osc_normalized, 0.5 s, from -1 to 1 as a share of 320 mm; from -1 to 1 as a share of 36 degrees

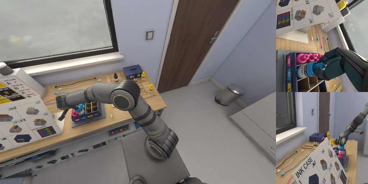R 444 421 168, 13 -13 -98, 79 61 2, 15, tips 12 26 104, 21 54 105, 5 53 106. Base. Camera 11 134 710, 60 -21 -78, -33 -94 0

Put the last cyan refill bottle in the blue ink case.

[0.000, 0.001, -0.154, 0.004, 0.001, 0.001, 1.00, 0.000, 0.000, 0.000, 0.000, 0.000, 0.000, 0.000, 0.000, 0.000, 0.000, 0.000, 0.000]
